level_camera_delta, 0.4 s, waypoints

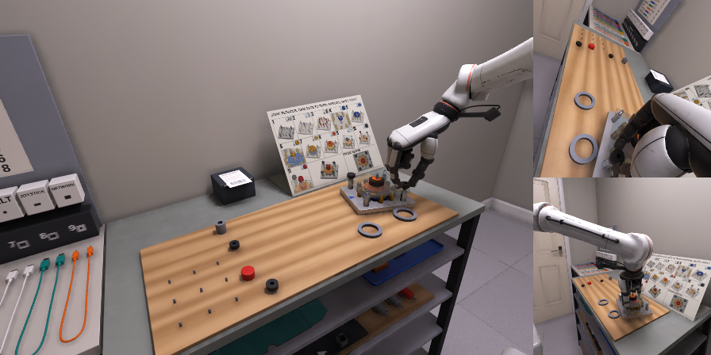R 365 367 707, -3 100 -1, -100 -2 7, 7, tips 15 46 177, 26 87 178, 10 63 98, -14 59 87, -31 57 79. Base. Camera 1257, -3 42 91, 100 8 0

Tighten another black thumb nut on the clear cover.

R500499500500500500505t507496500i496505500m500500499r500500500l500500500 B500500500
